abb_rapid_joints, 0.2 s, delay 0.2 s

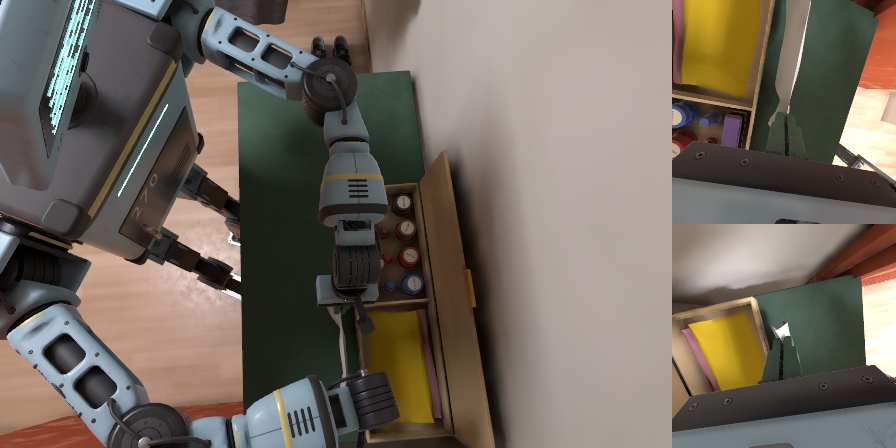R joints 107 27 -106 63 -91 89 -80, 591 -283 159, -5 -24 -97, -90 -42 15, 2. L joints 99 1 -93 67 95 -70 1, 503 -105 156, -2 -30 -95, -90 -41 15, 2. Torso joints 491. Base. Camera 517 -168 1039, -9 25 -96, 94 35 0
T_ROB_R: MoveAbsJ [106.7,27.4,-105.7,63.2,-91.1,88.7,-80.2], vmax, fine, tool0;
T_ROB_R: g_MoveTo 1.9;
T_ROB_L: MoveAbsJ [98.9,0.6,-92.9,67.0,94.6,-70.0,0.8], vmax, fine, tool0;
T_ROB_L: g_MoveTo 1.9;
Set_torso [490.6];
Set_base [0.0,0.0,0.0];

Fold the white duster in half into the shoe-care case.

T_ROB_R: MoveAbsJ [106.0,27.1,-106.1,57.3,-92.0,87.5,-85.5], vmax, fine, tool0;
T_ROB_R: g_MoveTo 0.0;
T_ROB_L: MoveAbsJ [98.0,-5.2,-92.3,57.4,94.8,-68.9,-3.0], vmax, fine, tool0;
T_ROB_L: g_MoveTo 0.0;
Set_base [-0.1,0.0,0.0];
